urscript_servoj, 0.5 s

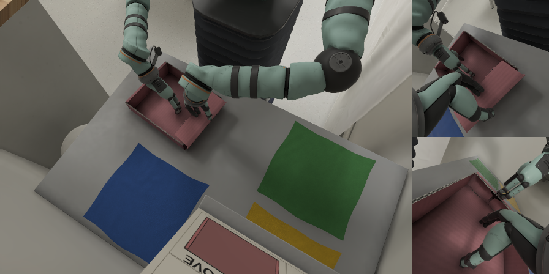R joints 24 21 -30 92 76 -81 -19, 419 -67 814, 1 2 -100, 26 97 2, 78, tips 13 -6 104, 18 84 105, 3 85 105. L joints 68 36 -76 91 101 -83 -6, 433 77 887, 6 45 -89, 11 88 46, 39, tips 13 -13 104, 17 -65 105, 4 -65 106. Torso joints 315. Base. Camera 718 282 1598, -30 -21 -93, -51 86 -3
servoj([0.4143, 0.3720, -0.5276, 1.6068, 1.3335, -1.4104, -0.3293]) # right
rq_move(8) # right
set_thumb([0.013, -0.006, 0.104]) # right
set_index([0.018, 0.084, 0.105]) # right
set_middle([0.003, 0.085, 0.105]) # right
servoj([1.1927, 0.6227, -1.3303, 1.5821, 1.7672, -1.4554, -0.0985]) # left
rq_move(131) # left
set_thumb([0.013, -0.013, 0.104]) # left
set_index([0.017, -0.065, 0.105]) # left
set_middle([0.004, -0.065, 0.106]) # left
set_torso([0.315])
set_base([0.000, 0.000, 0.0000])

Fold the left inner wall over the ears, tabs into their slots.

servoj([0.4193, 0.3668, -0.5338, 1.5891, 1.3253, -1.4129, -0.3265]) # right
rq_move(20) # right
set_thumb([0.014, -0.001, 0.105]) # right
set_middle([0.002, 0.087, 0.106]) # right
servoj([1.0727, 0.6834, -1.2220, 1.5841, 1.7942, -1.3157, -0.3038]) # left
rq_move(126) # left
set_index([0.018, -0.066, 0.105]) # left
set_middle([0.003, -0.067, 0.106]) # left
set_base([0.000, 0.000, 0.0001])
